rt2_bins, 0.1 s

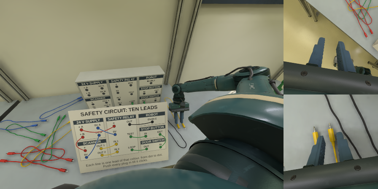R 269 -470 41, -43 23 -87, 48 88 0, 24. L 337 418 374, 44 0 -90, 0 -100 0, 25. Base. Head -37 40. Camera 97 -51 588, 61 -46 -64, -60 -80 0

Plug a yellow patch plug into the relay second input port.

0 127 129 122 128 128 128 200 128 128 128 128 128 128 198 128 128 128 128 128
